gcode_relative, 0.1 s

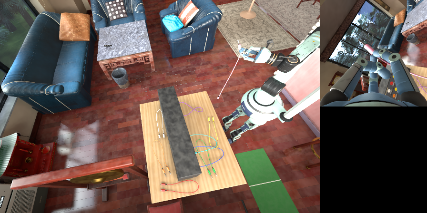R 309 -137 637, 68 -73 6, 3 -5 -100, 12, tips 0 28 99, 6 4 146, -7 4 146. Base. Camera 942 456 1254, -6 -51 -86, -96 27 -9

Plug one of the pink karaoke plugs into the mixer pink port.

G91 G1 X0.0 Y0.0 Z0.0 A0.0 B0.0 C0.0 S17.9
